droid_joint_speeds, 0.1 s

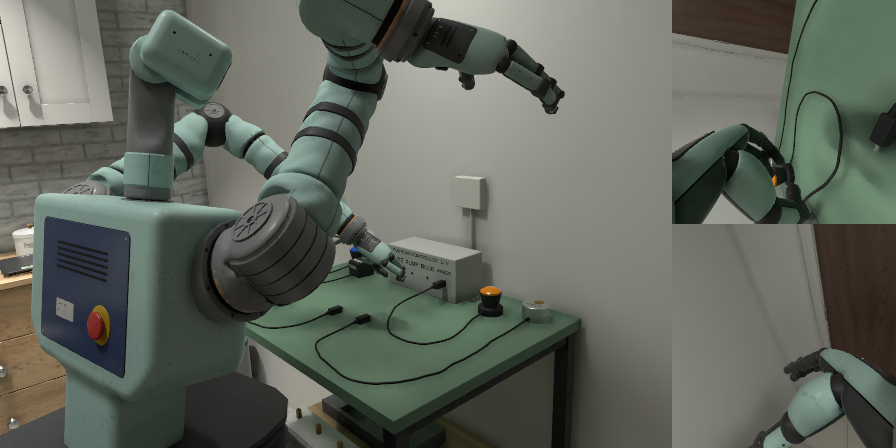R joints 139 18 44 134 -55 -130 39, 226 -444 434, 86 -6 -51, -19 -96 -21, 81, tips 13 -10 103, 18 89 104, 3 90 105. L joints 131 31 -122 99 13 -3 65, 526 -101 83, 57 -15 -81, 25 97 0, 15, tips 15 -20 91, 14 -59 92, 6 -36 62. Torso joints 184. Base. Camera -306 -647 424, 75 62 -22, 63 -78 -6

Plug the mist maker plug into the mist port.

[0.00, 0.00, 0.00, 0.00, 0.00, 0.00, 0.00, 0.00, 0.000, 0.000, 0.000, 0.000, 0.000, 0.000, 0.000, 0.000, 0.000, 0.01, 0.33, 0.07, 0.86, 0.13, -0.70, 0.10, 0.82, 0.000, 0.000, 0.000, 0.000, 0.000, 0.000, 0.000, 0.000, 0.000, 0.000, 0.000, 0.000, 0.00]
